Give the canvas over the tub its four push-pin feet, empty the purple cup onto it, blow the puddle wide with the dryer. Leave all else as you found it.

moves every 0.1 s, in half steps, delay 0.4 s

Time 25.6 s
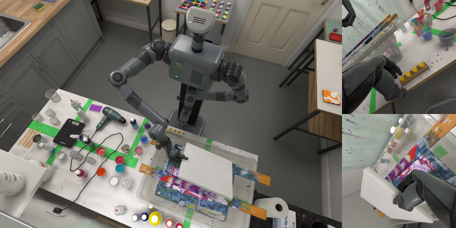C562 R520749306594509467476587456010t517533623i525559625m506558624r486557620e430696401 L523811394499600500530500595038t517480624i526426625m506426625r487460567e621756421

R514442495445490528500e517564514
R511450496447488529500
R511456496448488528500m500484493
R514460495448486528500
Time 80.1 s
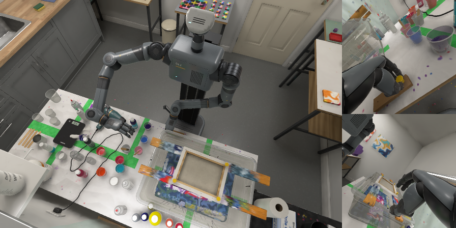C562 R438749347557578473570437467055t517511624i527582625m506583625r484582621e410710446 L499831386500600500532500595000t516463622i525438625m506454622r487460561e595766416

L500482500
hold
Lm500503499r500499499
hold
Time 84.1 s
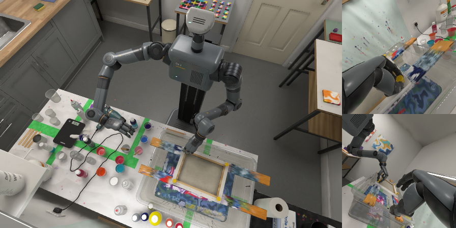C562 R438749347557578473570437467055t517511624i527582625m506583625r484582621e410710446 L529776331486599500554508584000t516462622i525438625m506455623r486457557e609763410

L498530496t505471485i498520492m500510492
hold
hold
hold
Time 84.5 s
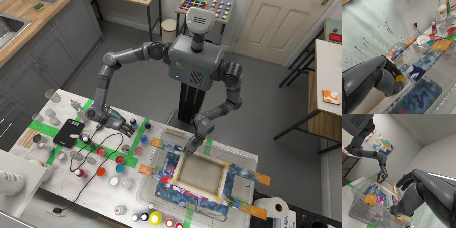C562 R438749347557578473570437467055t517511624i527582625m506583625r484582621e410710446 L529777331485599499554509583000t516462622i525439625m506455622r486457557e609763410

L500514497501500498500t502485495i499510497m500504498
L500504500500500500500t500500501i500501500m500500501
L500500500t500501500i500499500m500499500
Lt500501500i500499500m500499500
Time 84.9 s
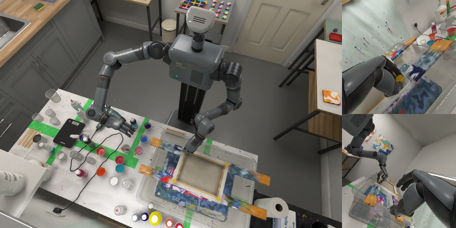C562 R438749348557578473570437468055t517511624i527582625m506583625r484582621e410710446 L529777331485599499554509583000t516462621i525438625m506456621r486457557e609763410

Lt500502499i500499499m500498499
L500498503t500503500i500498500m500497500
L499482502t500511501i501493499m500483501r500501504
L500462500t500516502i501486499m500472502r500502506
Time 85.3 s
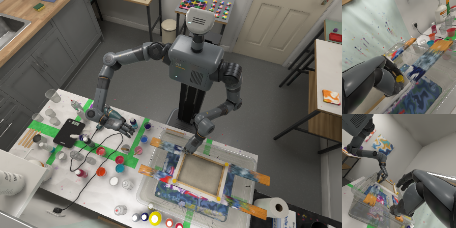C562 R438749347557578473570437467055t517511624i527582625m506583625r484582621e410710446 L529777331485599499554509583002t516464622i525436625m506455622r486457557e609763410

L500452500t500519501i502482498m500464500r500502507
L500456500t500512501i501490500m500480502r500501505
L502472501t500505500i500499500m500494501r500501504
Li500505501m500504502
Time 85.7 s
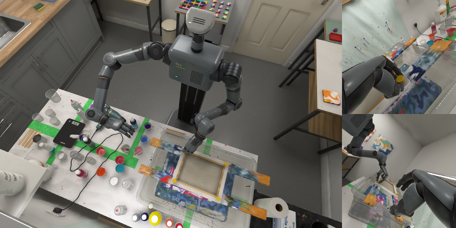C562 R438749347557578473570437467055t517511624i527582625m506583625r484582621e410710446 L529776331485599499554509583010t516467622i525433625m506450622r486457557e609763410

Lr500500502
hold
Lt501500501
Lt516493501i501490500m500496501r500500501
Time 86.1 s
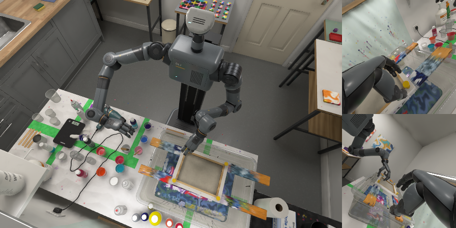C562 R438749347557578473570437467055t517511624i527582625m506583625r484582621e410710446 L529767331485599498554510583048t516484623i527420624m506420624r487460565e608763406

Lt542472493i503468495m500483502r500501515
Lt553450478i506446482m500449495r499474547
Lt538435461i505451477m500433480r494424546
Lt506437456i503471482m500450481r492402519
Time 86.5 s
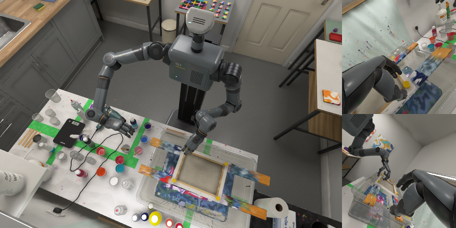C562 R438749347557578473570437467055t517511624i527582625m506583625r484582621e410710446 L529767331485599499554509583044t517484623i526423625m506423625r487460567e608763406

Lt487458470i501488490m500472481r493423490
Lt485480486i501491492m500489489
Lt491493497r499490492
L500504497497498500500t495496498r499492492
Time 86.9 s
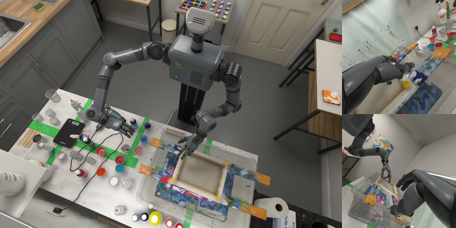C562 R438749347557578473570437467055t517511624i527582625m506583625r484582621e410710446 L529767331485599499554509583046t576429597i532369608m506365617r484417620e608763406

L492520491485490503500
L485538486471480505500
L483544486465476506500r500499499
L483546486464476507500t497499500
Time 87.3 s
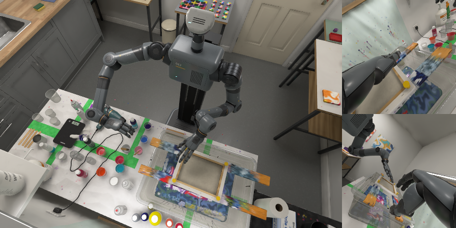C562 R438749347557578473570437467055t517511624i527582625m506583625r484582621e410710446 L529767331485599498554510584030t561399575i533357597m506347602r479361602e608763406

L484552485465478506500
L484558488469480504500t501500500e473500550
L488562493480488502500t501500500e493498522
L494562495490494503500e505498504
